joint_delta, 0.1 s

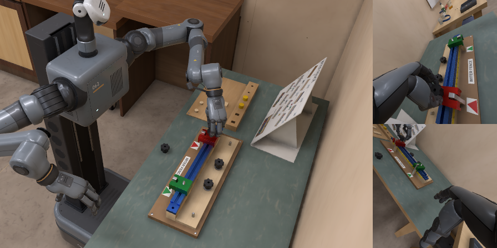R joints -48 63 68 139 103 -78 -9, 339 -420 182, 0 0 -100, 91 42 0, 96, tips 17 -13 122, 29 106 123, 6 107 125, -18 107 121. L joints 50 78 -46 131 75 -57 23, 520 127 124, 2 0 -100, -71 70 -1, 27, tips 17 -24 123, 25 -68 124, 6 -68 125, -14 -42 57. Torso joints 626. Camera 907 -858 1179, -32 64 -70, 86 50 6

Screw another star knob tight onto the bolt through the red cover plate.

Rt500500500i500500500m500500500r500500500 L504502490498500509500485t502482495i499509498m500510497r500500500
